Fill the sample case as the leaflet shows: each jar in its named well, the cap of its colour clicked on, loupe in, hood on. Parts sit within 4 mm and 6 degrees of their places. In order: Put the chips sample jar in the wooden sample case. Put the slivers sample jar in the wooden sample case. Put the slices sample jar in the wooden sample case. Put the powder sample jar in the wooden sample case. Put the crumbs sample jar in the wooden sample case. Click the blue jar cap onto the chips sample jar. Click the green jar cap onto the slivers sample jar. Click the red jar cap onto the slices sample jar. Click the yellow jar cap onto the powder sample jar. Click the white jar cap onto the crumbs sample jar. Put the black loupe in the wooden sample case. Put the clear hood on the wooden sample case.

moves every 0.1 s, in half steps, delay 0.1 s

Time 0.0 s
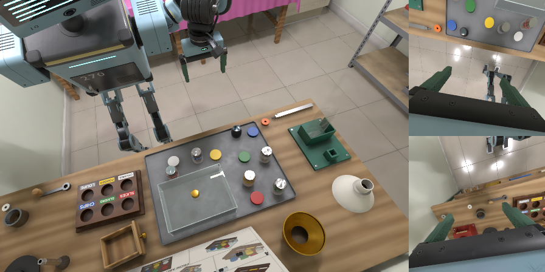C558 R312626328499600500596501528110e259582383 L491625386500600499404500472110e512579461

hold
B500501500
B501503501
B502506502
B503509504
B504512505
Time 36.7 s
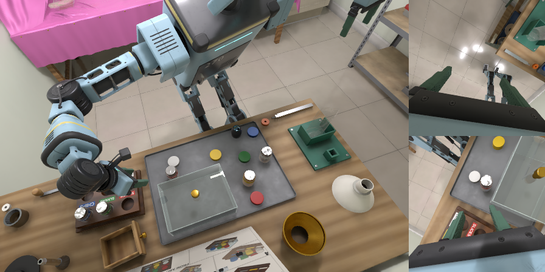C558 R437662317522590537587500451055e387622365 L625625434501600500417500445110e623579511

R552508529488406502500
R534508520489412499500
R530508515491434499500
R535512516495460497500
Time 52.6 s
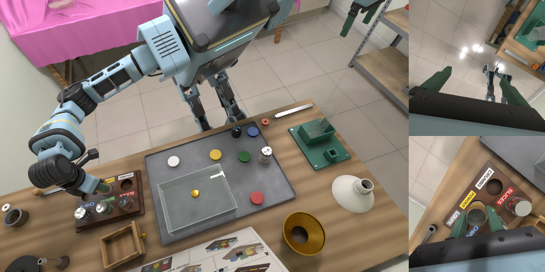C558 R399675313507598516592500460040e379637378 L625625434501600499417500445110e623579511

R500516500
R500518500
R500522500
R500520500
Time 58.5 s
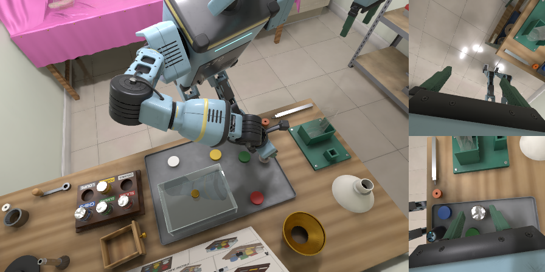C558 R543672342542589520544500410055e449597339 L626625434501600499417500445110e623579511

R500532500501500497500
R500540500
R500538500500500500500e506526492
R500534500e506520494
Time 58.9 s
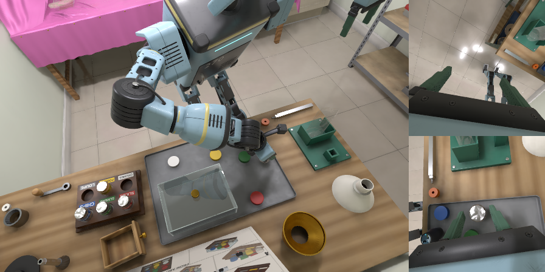C558 R543678342543588521544500410055e449600338 L625625434501600499417500445110e623579511

R500530500
R500518500
hold
hold
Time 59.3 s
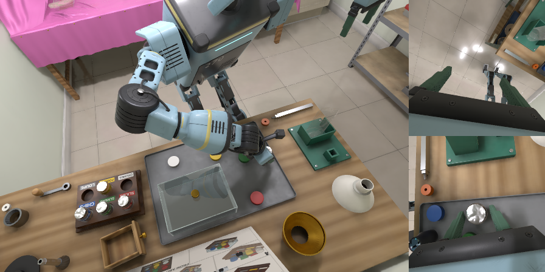C558 R543684342542588521544500410055e451603337 L626625434501600499417500445110e623579511

R500500500500500500472
hold
hold
hold
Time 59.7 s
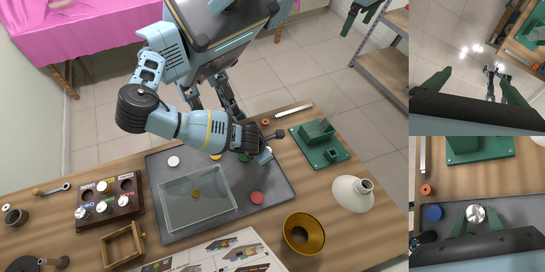C558 R543684342542588521544500410041e451603337 L625625434501600499417500445110e623579511

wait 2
R497484499
R491466499
R475448495
R455440492
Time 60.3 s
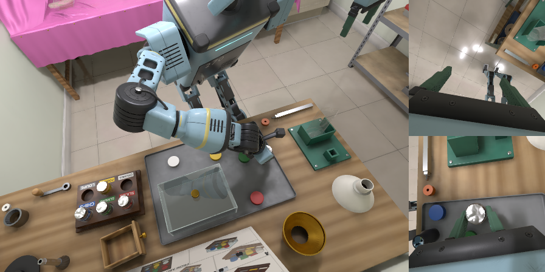C558 R542681342542588521544500410040e449601337 L626625434501600499417500445110e623579511

R435444488500502500500
R420454486
R408464484500504500500
R401468480500506500500
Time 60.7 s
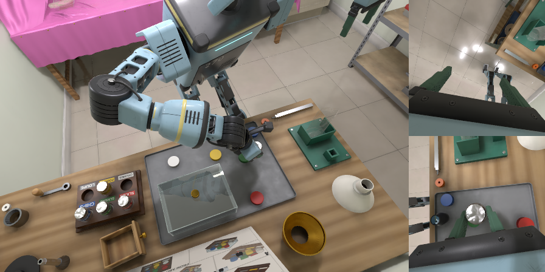C558 R530669339543588520543500410040e434597340 L626625434501600499417500445110e623579511

R396470479
R396474479501504502500e401534539
R396478479501504502500
R394480480501504502500
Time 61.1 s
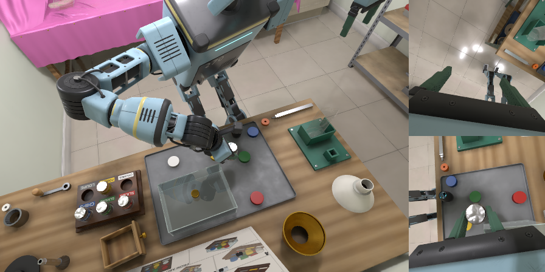C558 R508662335544588518539499408040e411601348 L625625434500600499417500445110e623579511

R392484479499504503500
R392488479499504503500
R392492479501504502500
R392496479501504502500
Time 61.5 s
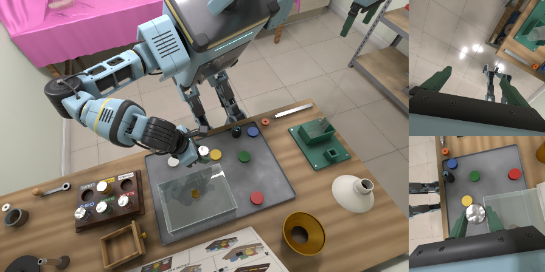C558 R485659331544588517537499407040e393613359 L625625434500600499417500445110e623579511

R390500479501504502500
R392504479501504502500
R391508477501504502500
R389512477501504502500e478552543
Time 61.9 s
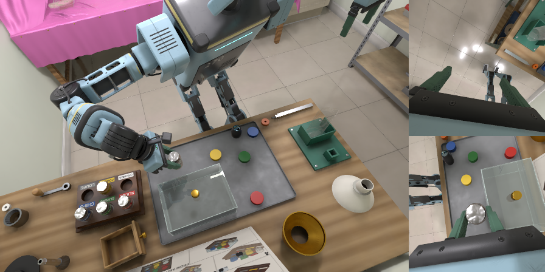C558 R462658326545588516534500406040e384629370 L625625434500600499417500445110e623579511

R390514479499504503500
R392518479499506503500
R401518480501506502500
R408518482501506502500
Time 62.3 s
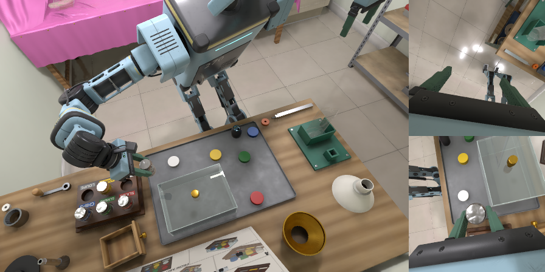C558 R439661322545588514531499405040e380640378 L625625434501600499417500445110e623579511

R425520484
R441522488
R453526490
R460532492
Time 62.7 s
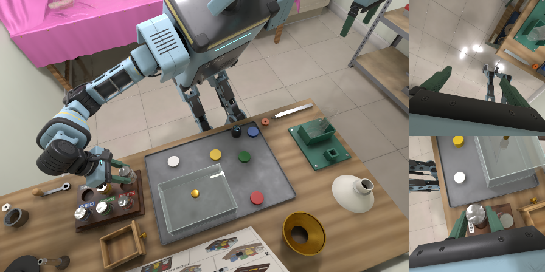C558 R423666319545588513528500404040e379644382 L625625434501600499417500445110e623579511

R471534495
R484532497
R493522498
R497512499
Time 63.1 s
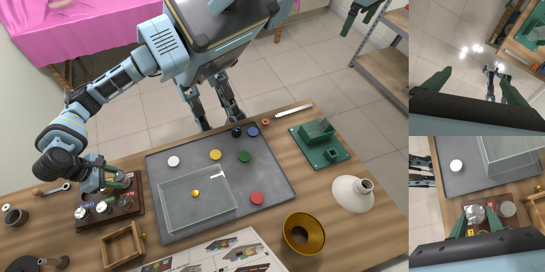C558 R417672318545588513528500404040e379646383 L625625434501600499417500445110e623579511

hold
hold
R500500500
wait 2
R500506500
R498514501
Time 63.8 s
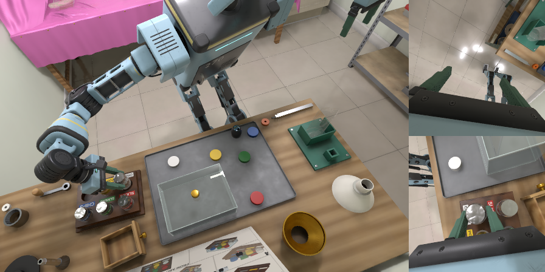C558 R417674318545588513528500404040e379646384 L625625434501600499417500445110e623579511

R498516501
R498516501
R500518500
R500522500
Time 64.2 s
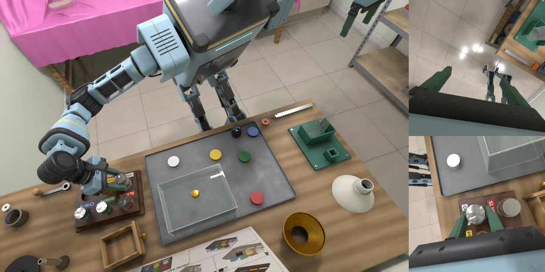C558 R416677318545588513528500404040e379647384 L625625434501600499417500445110e623579511

R500520500
R500516500
R500508500
hold
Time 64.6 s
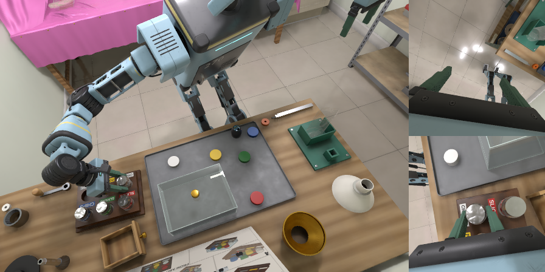C558 R416682318545588513528500404040e379648385 L625625434501600499417500445110e623579511

R500502500
hold
hold
R500502500500502500515
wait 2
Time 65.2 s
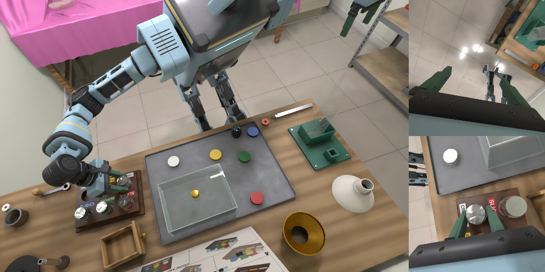C558 R416682318545588513527500404049e379648385 L625625434501600499417500445110e623579511

hold
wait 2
R503484501
R507464502
R522446510e498486494
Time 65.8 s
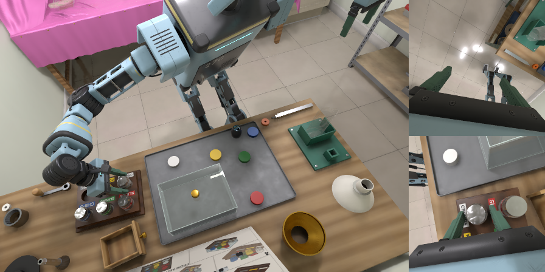C558 R417681318545588513527500404055e379648385 L625625434501600499417500445110e623579511

R539438517e498486494
R559448525e499490496
R573464531500498500500
R581480535500490500500
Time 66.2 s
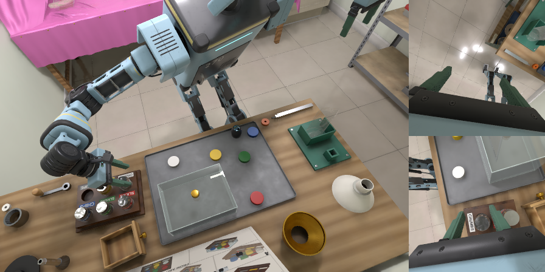C558 R424669321545588513527500404055e378646384 L625625434501600499417500445110e623579511

R584492538499484498500
R591500542501480497500
R597506546502480499500
R602508547500482500500
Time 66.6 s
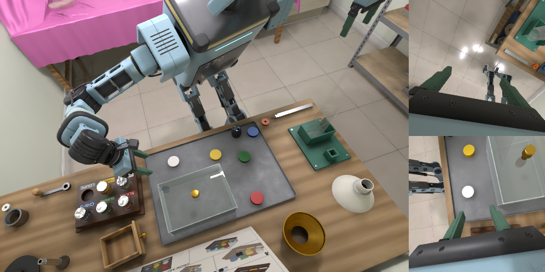C558 R443667329543588517537499407055e379644381 L625625434501600500417500445110e623579511

R603510546499486498500
R601510545501488497500
R601508545501488497500
R601508545499486498500
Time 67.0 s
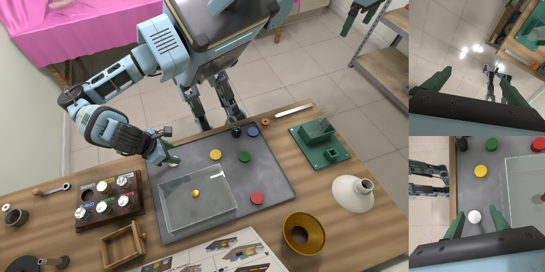C558 R464669339541589522547500412055e382635374 L625625434501600500417500445110e623579511

R603510544499486498500
R603510544502488499500e562398431
R601508545502488499500e581406431
R603508544499488498500e592422434
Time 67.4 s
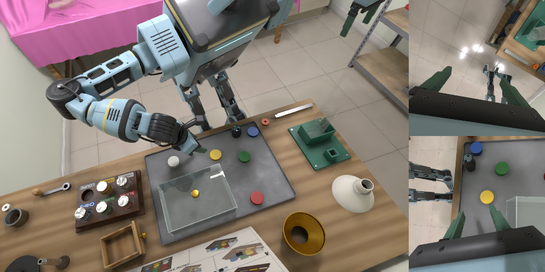C558 R486671349538589526556500417055e392615360 L625625434501600500417500445110e623579511

R603508544499488498500e604432439
R603510544501488497500e617440445
R600510543501486497500e620454454
R593508539499484498500e612470463
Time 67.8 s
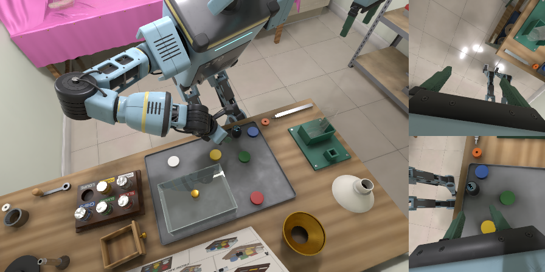C558 R507673359536589529563500422055e415600347 L625625434501600500417500445110e623579511

R583508536499482498500
R570508528499488498500
R558514523499494498500
R551522521e561508488
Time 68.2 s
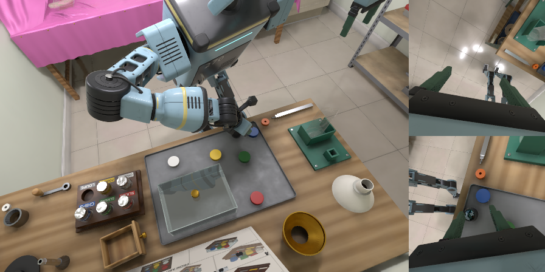C558 R525675367532589533571500430055e437595341 L626625434501600500417500445110e623579511

R546530519e549530484
R534532514e532542483
R519530506e519540487
R507522502
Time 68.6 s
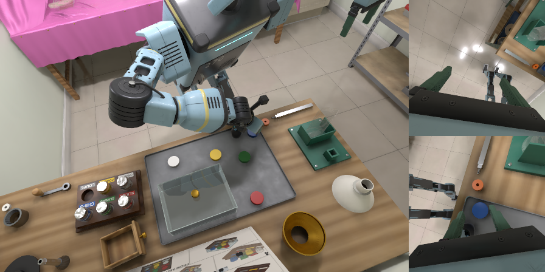C558 R534680371532589533572500431055e448600338 L626625434501600500417500445110e623579511

R503514501
R500506500
hold
hold
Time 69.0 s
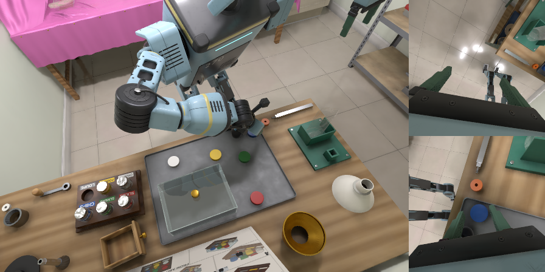C558 R535684371532589533572499431055e450603337 L625625434501600499417500445110e623579511

hold
R501512497502498499500
R501524496
R501528496502500499500
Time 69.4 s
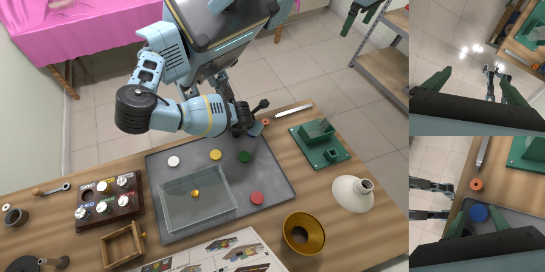C558 R535686371532588534573500431055e450603336 L625625434501600499417500445110e623579511

R501524497
R500514500
hold
hold
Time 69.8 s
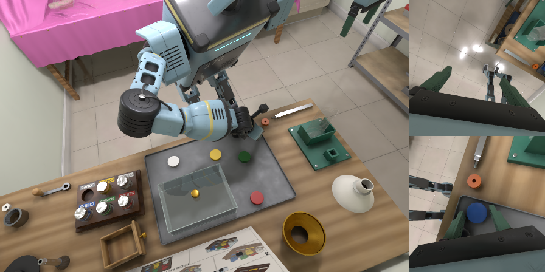C558 R535690370533588534573500431055e451606336 L625625434501600499417500445110e623579511

R500500500500500500475
hold
hold
hold
hold
